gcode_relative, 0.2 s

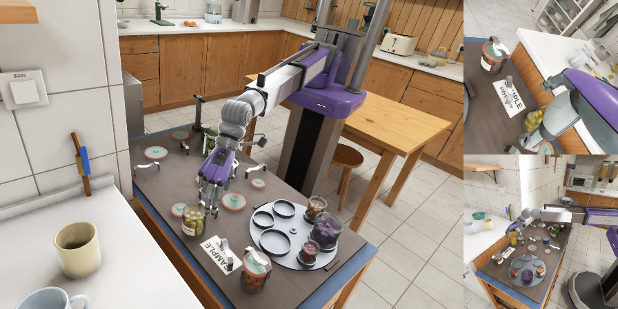R 894 164 152, -1 1 -100, 95 31 0, 92, tips 15 -6 122, 24 100 120, 7 101 123, -8 32 78, -18 32 70. Base. Camera 1367 521 674, -69 -49 -54, -63 77 11

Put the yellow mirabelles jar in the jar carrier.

G91 G1 X23.3 Y-29.4 Z-4.0 A0.3 B-0.2 C-6.4 S92.4
